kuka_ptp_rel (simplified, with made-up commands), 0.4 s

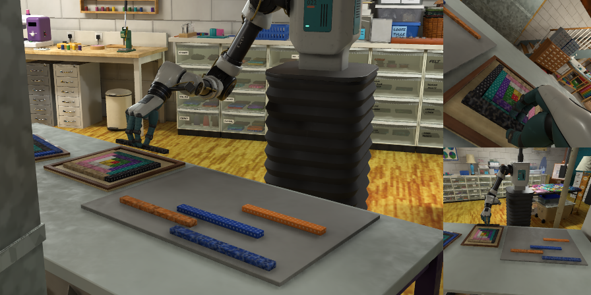R joints -3 30 110 9 -61 29, 463 -397 895, 17 -5 -98, 95 -27 18, 18, tips 16 30 125, 24 62 126, 7 63 125, -10 42 58, -22 41 52. Torso joints 399. Base. Camera 1784 442 1316, -88 -39 -27, -41 91 0

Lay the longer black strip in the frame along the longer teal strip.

PTP_REL {A1 -0.82, A2 -1.95, A3 -1.82, A4 -3.61, A5 2.90, A6 1.20}
GRIP(3.0)
